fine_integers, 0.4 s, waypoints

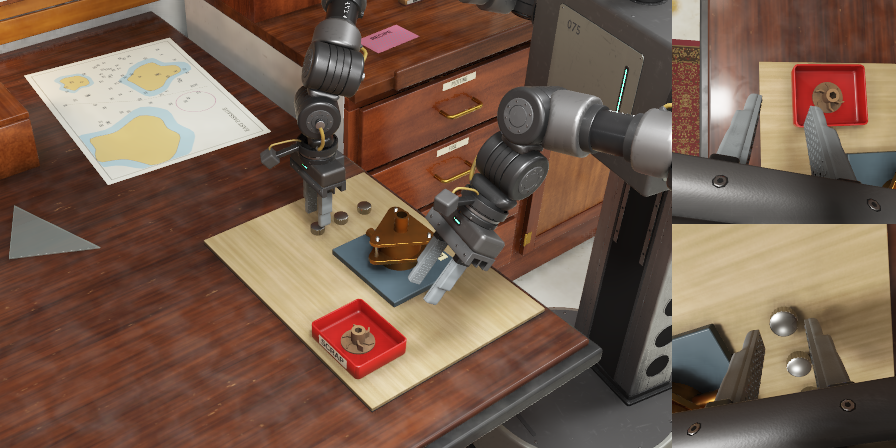R 585 -125 52, 0 0 -100, 10 -100 0, 35. L 591 246 181, 56 -2 -83, -3 -100 0, 37. Base. Camera 1146 1081 1065, -35 -71 -62, -90 44 1
58528,-12525,5228,-31351,-1555,7,3511,59119,24572,18109,29948,-480,9221,3714,0,0,0

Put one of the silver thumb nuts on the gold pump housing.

58539,-12520,2562,-31350,-1562,13,3511,59128,24562,18109,29950,-481,9221,3714,2,-1,-1
